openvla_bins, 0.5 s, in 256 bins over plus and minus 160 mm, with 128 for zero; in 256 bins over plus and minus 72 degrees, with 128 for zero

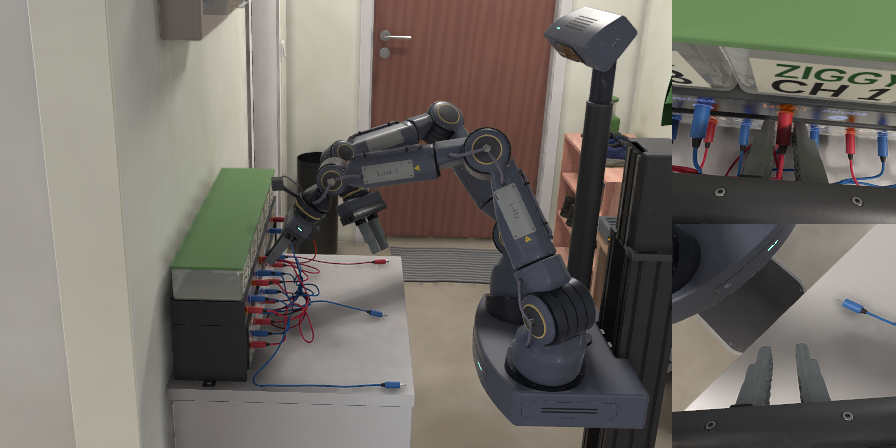R 98 51 1960, 41 91 -8, -68 25 -69, 20. L -136 70 1828, -59 75 30, 3 -35 94, 15. Base. Camera 858, 1 -93 -36

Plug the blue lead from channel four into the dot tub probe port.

128 128 128 128 128 128 56 133 121 123 128 131 129 56 128 128 128
